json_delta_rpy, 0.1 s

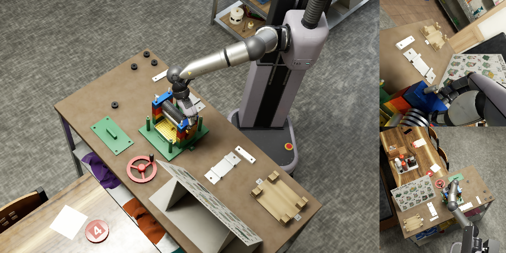R 395 -496 172, 4 -8 -100, 82 58 -1, 18, tips 9 25 106, 18 55 107, 3 57 108, -11 69 102. Base. Camera 1378 -622 1646, -54 7 -84, 4 100 6

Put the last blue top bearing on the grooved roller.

{"arm": {"position": {"x": 0.2, "y": 0.3, "z": -1.0}, "grip": 0.05, "thumb": {"thumb_x": 2.8, "thumb_y": 4.0, "thumb_z": -2.0}}}
